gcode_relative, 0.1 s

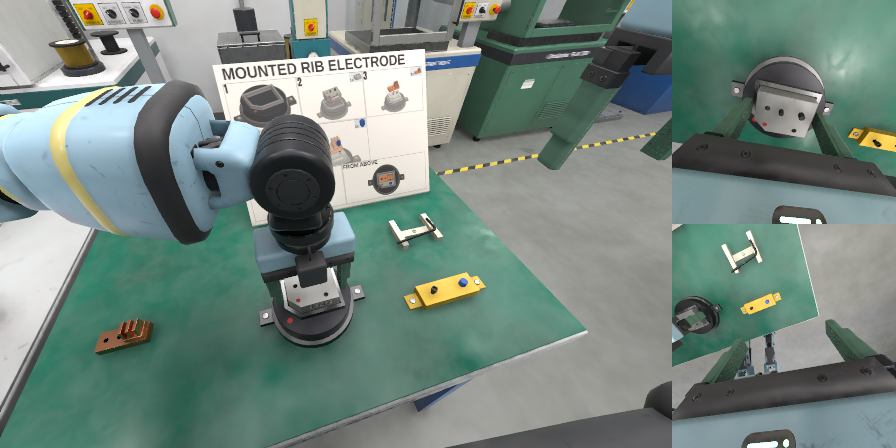R 397 -310 267, 0 0 -100, 0 -100 0, 110. L 411 -4 59, 0 0 -100, 14 -99 0, 84. Base. Head -8 46. Camera 214 -12 395, 69 -10 -72, -15 -99 0

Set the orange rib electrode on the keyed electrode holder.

T2 G91 G1 X0.0 Y0.0 Z4.0 A-0.3 B0.1 C0.0 S83.8
